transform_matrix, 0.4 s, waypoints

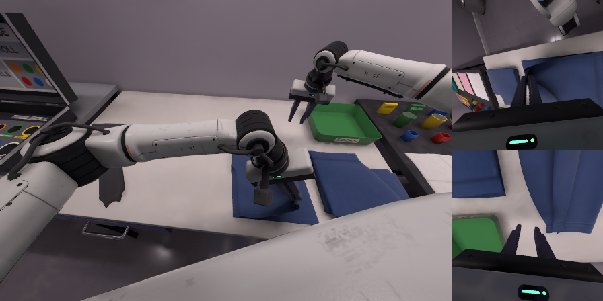R 544 -434 942, 17 -11 -98, 55 83 0, 36. L 246 -240 963, -21 -50 -84, 33 77 -55, 7. Base. Head -15 52. Camera 143 -20 1359, 59 -16 -79, -26 -97 0
right matrix: -0.817 0.551 0.170 0.544 0.539 0.834 -0.114 -0.434 -0.205 -0.001 -0.979 0.942; gripper: 0.036
left matrix: -0.921 0.327 -0.214 0.246 0.391 0.772 -0.502 -0.240 0.001 -0.546 -0.838 0.963; gripper: 0.007
base: 0.000 0.000 0.000
head: -0.263 0.907

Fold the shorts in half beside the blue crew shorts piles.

right matrix: -0.855 0.487 0.176 0.575 0.476 0.873 -0.103 -0.392 -0.204 -0.004 -0.979 0.942
left matrix: -0.946 0.270 -0.178 0.262 0.323 0.793 -0.516 -0.222 0.002 -0.546 -0.838 0.964; gripper: 0.004
base: 0.000 0.000 -0.072
